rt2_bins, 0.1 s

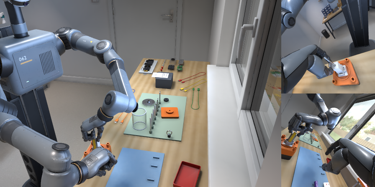R 694 -183 178, 4 49 -87, 8 86 50, 18, tips 17 23 123, 26 70 125, 6 44 75, -13 40 67. L 525 -79 148, -4 1 -100, 78 63 -3, 7, tips 17 -29 124, 25 -63 125, 6 -44 74, -13 -40 66. Base. Camera 1133 -595 797, -50 71 -49, 83 56 -3

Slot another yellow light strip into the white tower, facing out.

0 128 128 128 128 128 128 208 128 128 128 128 128 128 128 128 128 128 128 128 128 128 131 128 128 128 236 128 128 128 128 128 128 128 128 128 128 128 128 128 128 128
